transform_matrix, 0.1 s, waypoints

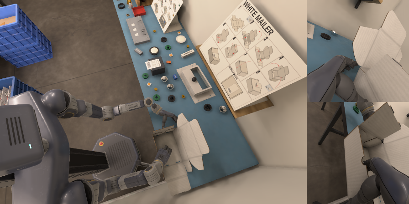R 442 -201 819, 11 -16 -98, 71 71 -3, 96, tips 15 -13 123, 20 98 126, 4 107 125, -13 107 122, -28 104 102. L 579 -62 859, -16 -94 -31, -98 17 -3, 96, tips 17 19 120, 21 -102 126, 4 -103 125, -13 -103 122, -27 -99 105. Base. Camera 399 -208 1824, 13 36 -93, 92 -40 -2
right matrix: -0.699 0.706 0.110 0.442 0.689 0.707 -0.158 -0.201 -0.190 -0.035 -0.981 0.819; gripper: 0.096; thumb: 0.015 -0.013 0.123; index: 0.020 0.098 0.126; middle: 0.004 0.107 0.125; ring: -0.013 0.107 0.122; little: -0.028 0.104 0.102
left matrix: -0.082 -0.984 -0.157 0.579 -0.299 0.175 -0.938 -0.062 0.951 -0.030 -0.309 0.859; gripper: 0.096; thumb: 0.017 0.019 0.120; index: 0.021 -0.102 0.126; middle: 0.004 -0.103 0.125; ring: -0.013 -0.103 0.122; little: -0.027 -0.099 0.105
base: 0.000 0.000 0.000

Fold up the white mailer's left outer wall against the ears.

right matrix: -0.719 0.692 0.064 0.438 0.672 0.716 -0.186 -0.199 -0.175 -0.091 -0.980 0.807; thumb: 0.015 -0.012 0.123; index: 0.027 0.095 0.126
left matrix: -0.078 -0.953 -0.292 0.581 -0.301 0.302 -0.905 -0.071 0.951 0.018 -0.310 0.856; gripper: 0.090; thumb: 0.018 0.004 0.125; index: 0.021 -0.101 0.125; middle: 0.004 -0.102 0.125; ring: -0.013 -0.102 0.122; little: -0.028 -0.102 0.103
base: 0.000 0.000 0.001
